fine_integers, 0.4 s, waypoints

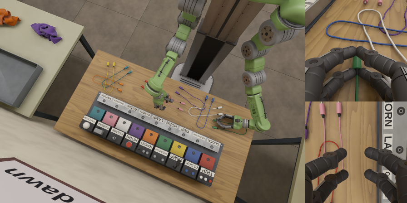R 483 -156 155, 0 26 -97, 100 0 0, 24, tips 18 -20 146, 18 20 147, -18 20 147, -18 -20 147. L 412 240 27, 18 -86 -47, -98 -21 0, 0, tips 18 5 146, 18 -7 146, -18 -7 146, -18 11 147. Base. Camera 750 -108 1237, -23 -10 -97, -40 92 0
48281,-15559,15465,-20849,-20779,-2793,2388,1842,-1994,14637,1842,1994,14683,-1842,1993,14683,-1842,-1994,14683,41234,23992,2731,17482,-14120,10461,0,1843,541,14582,1842,-655,14576,-1842,-743,14631,-1842,1139,14691,0,0,0

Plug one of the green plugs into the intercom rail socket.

48342,-15517,15445,-20854,-20782,-2767,2415,1842,-1994,14640,1842,2016,14690,-1842,2016,14690,-1842,-2016,14690,41295,23898,4019,17552,-14207,10417,0,1843,-1956,13008,1842,2888,12047,-1842,2973,12027,-1842,-2919,11967,7,4,2
